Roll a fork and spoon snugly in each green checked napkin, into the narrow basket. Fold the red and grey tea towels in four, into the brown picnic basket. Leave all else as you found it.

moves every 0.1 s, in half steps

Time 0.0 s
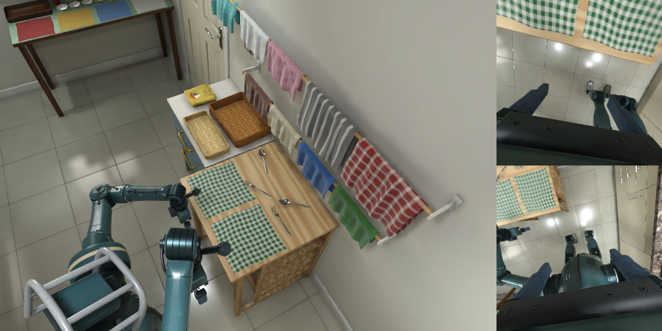C554 R472716315500600501547501412110e469698250 L443832414499600499547500412110e370793419

hold
E500510
E500536
E499568
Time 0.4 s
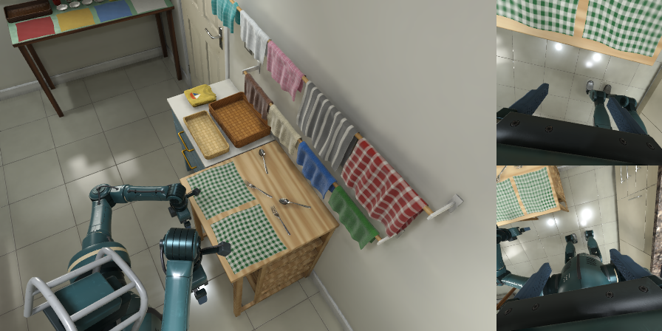C554 R472716315500600501547501412110e469698250 L443832414499600499547500412110e370793419

E499593
E499599
E499583
E499552
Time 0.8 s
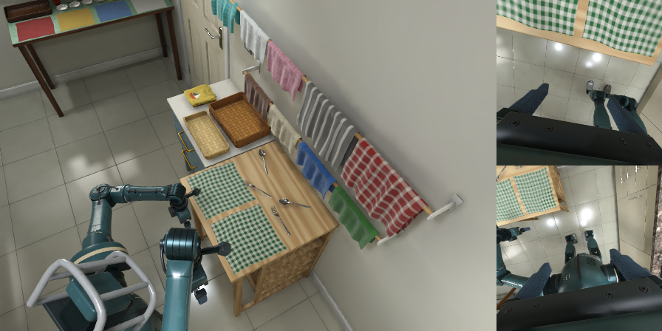C554 R472716315500600501547501412110e469698250 L443832414499600499547500412110e370793419

hold
hold
hold
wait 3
R500502500 L500502500
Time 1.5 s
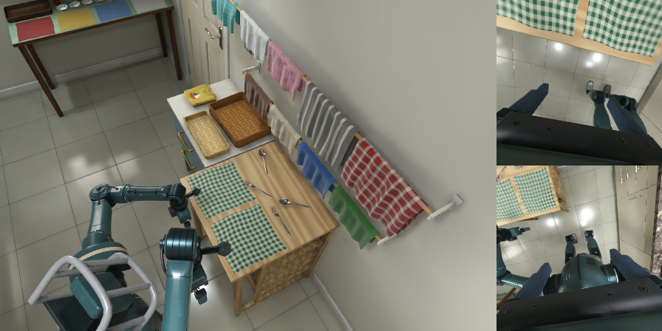C554 R472716315500600501547501412110e469698250 L443832414499600500547500412110e370793419

R500510500e500510500 L500510500e500510500
R500522500e500522500 L500522500e500522500
R500534500e500536500 L500534500e500536500
R500546500e501542499 L500546500e500542500
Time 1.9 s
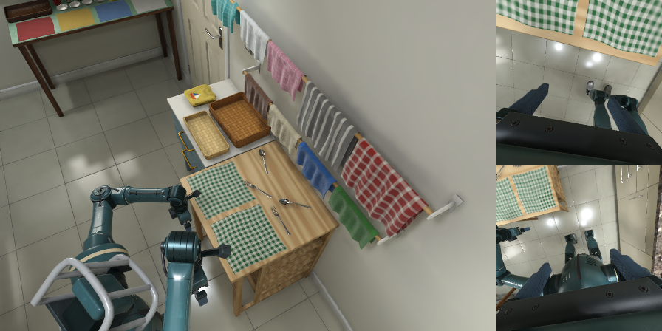C554 R472719315500600501547501412110e469702250 L443835414499600500547500412110e370797419

R500556500e503546494 L500556500e499546499
R500550500e503544497 L500550500e499544499
R500544500e501544499 L500544500e500544500
R500540500e499542501 L500540500e500542500
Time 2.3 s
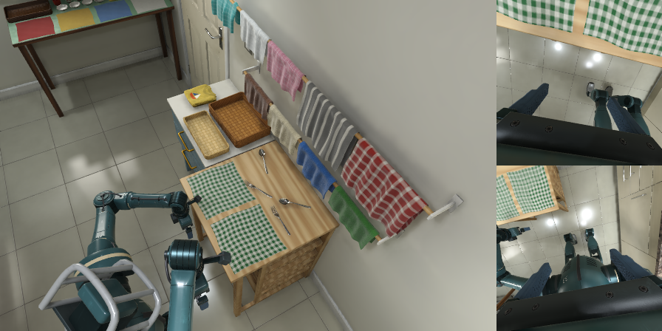C554 R472731315500600501547500412110e470711249 L443847414499600499547500412110e370806418

R500544500e500542500 L500544500e500542500
R500542500e500542500 L500542500e500542500
R500540500e500542500 L500540500e500542500
R500540500e500542500 L500540500e500542500
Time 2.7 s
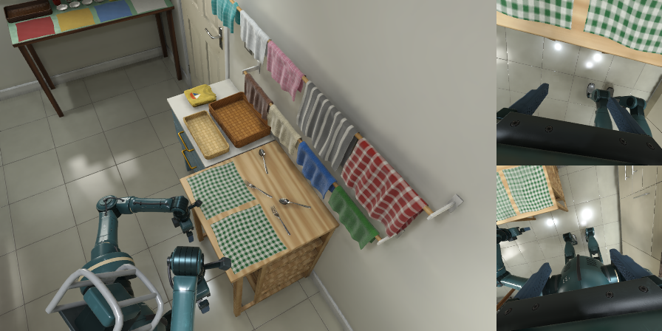C554 R472740315500600501547501412110e469720249 L443856414499600499547500412110e370815418

R500540500e499542501 L500540500e500542500
R500540500e499542501 L500540500e500542500
R500538500e499544501 L500538500e501542501
R500530500e496542507 L500530500e501540501
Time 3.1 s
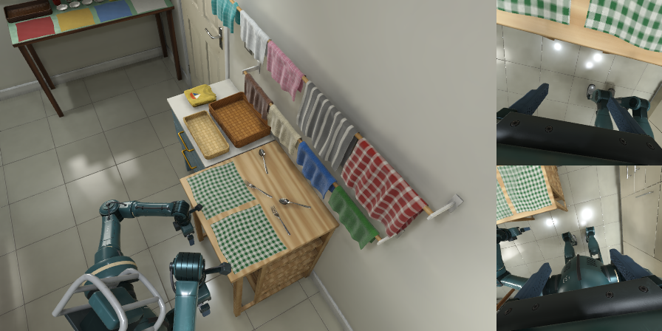C554 R472749315500600501547501412110e469729250 L443865414499600499547500412110e370824419

R500518500e497526506 L500516500e501526501
R500506500
L500500500
hold
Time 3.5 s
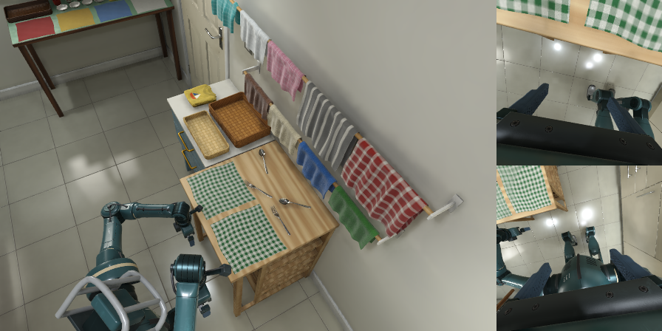C554 R472751315500600501547501412110e469733250 L443867414499600500547500412110e370828419

hold
hold
B503502500
B511508500
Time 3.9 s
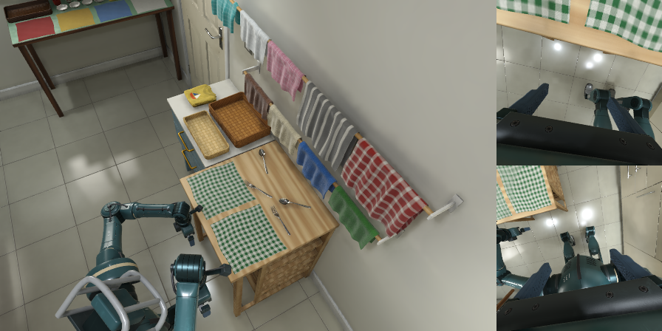C554 R473751316500600501547501412110e469733251 L443867414499600500547500412110e370828419

B523517500
B533525500
B538529501
B538529501
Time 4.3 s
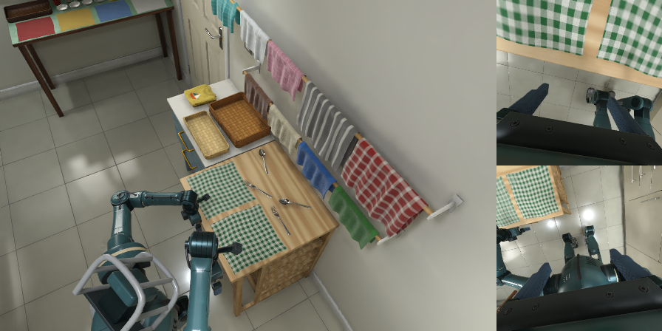C554 R480751333500600501547501412110e476733265 L451867430499600499547500412110e377828433

B534525500
B527519500
B515511500
hold
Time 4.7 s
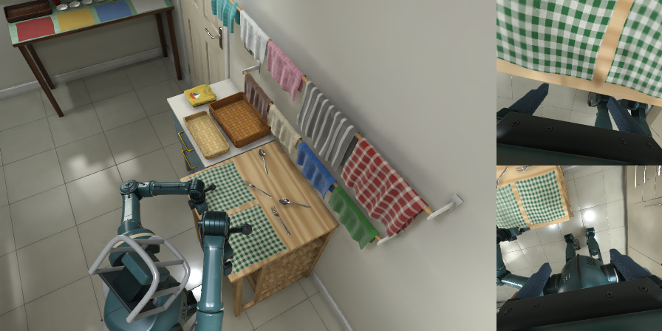C554 R486751344500600500547500412110e482733278 L456867442499600499547500412110e383828446

hold
B500500500
B502501500
B503502500
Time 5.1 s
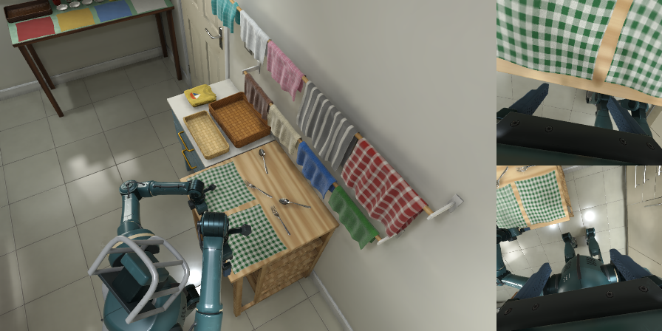C554 R485751344500600501547500412110e482733278 L456867441499600499547500412110e383828446

B504503500
B505504500
B506504500
B506504500
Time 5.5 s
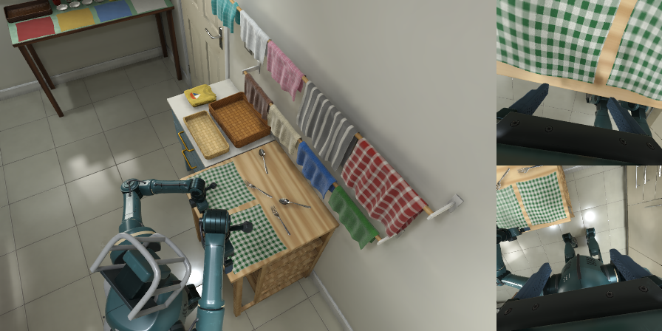C554 R487751346500600501547501412110e483733280 L457867444499600499547500412110e384828448

B506505500
B507505500
B507506500
B508506500
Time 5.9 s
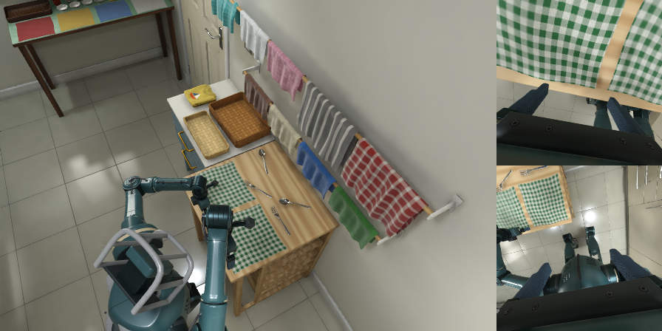C554 R488751349500600501547501412110e484733283 L458867447499600500547500412110e385828452

B508506500
B508506500
B508506500
B509506500
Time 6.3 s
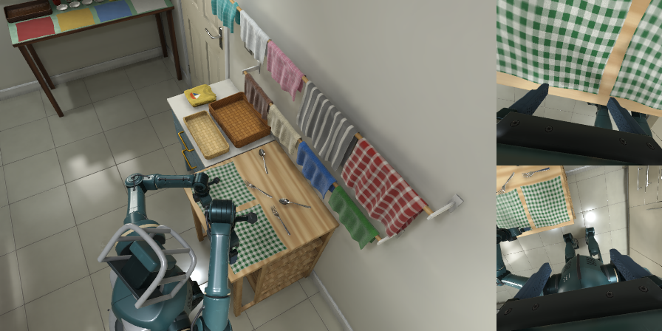C554 R490751353500600501547501412110e486733287 L460867451499600499547500412110e387828456

B509506501
B509507501
B509507500
B509507500
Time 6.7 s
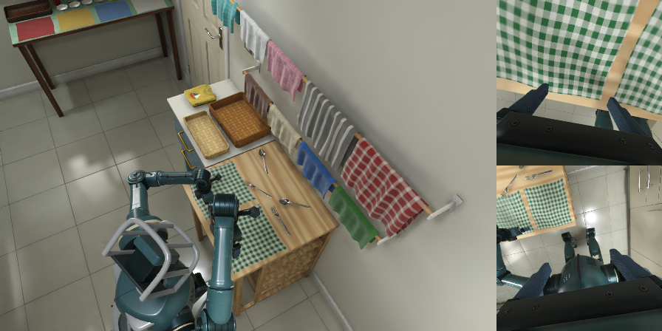C554 R492751358500600501547501412110e488733292 L462867455499600499547500412110e389828460

B508506500
B508506500
B508506500
B508506500
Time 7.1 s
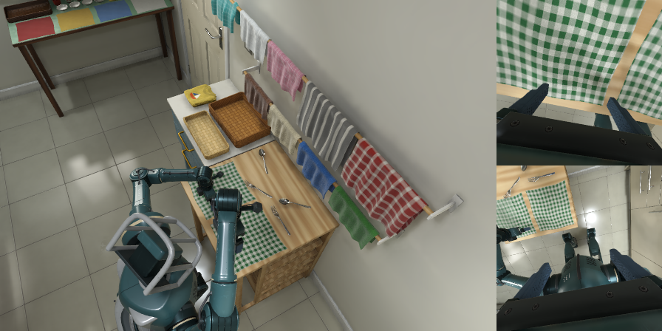C554 R494751361500600501547501412110e490733296 L464867459499600499547500412110e391828464

B507505500
B507505500
B506505500
B505504500
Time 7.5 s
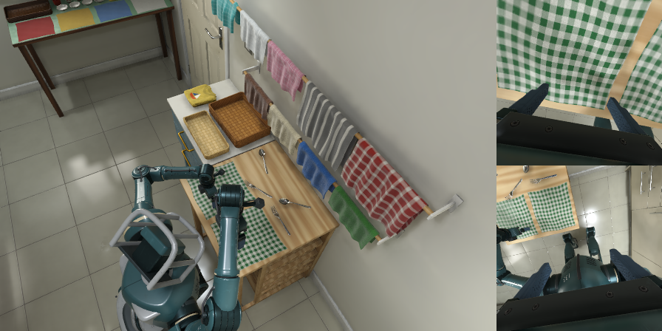C554 R495751365500600501547501412110e492733299 L466867463499600499547500412110e393828467

B505503500
B504503500
B504503500
B503502500
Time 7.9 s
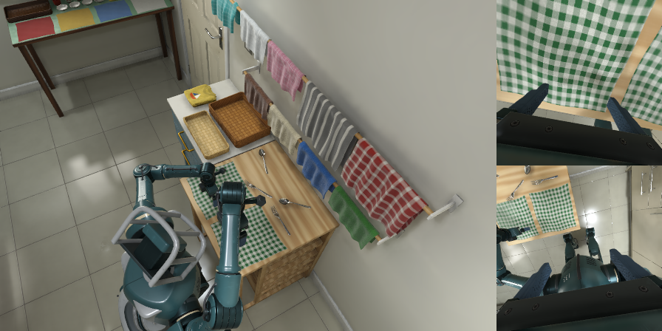C554 R496751366500600501547501412110e493733301 L466867464499600499547500412110e394828469

B502502500
hold
hold
hold
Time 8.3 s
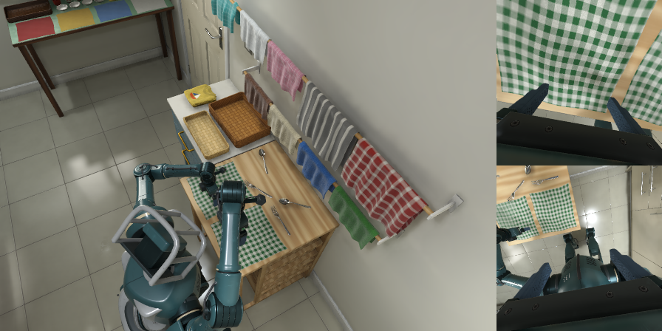C554 R496751367500600501547501412110e493733302 L466867465499600499547500412110e394828470

hold
hold
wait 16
E499493
E496471
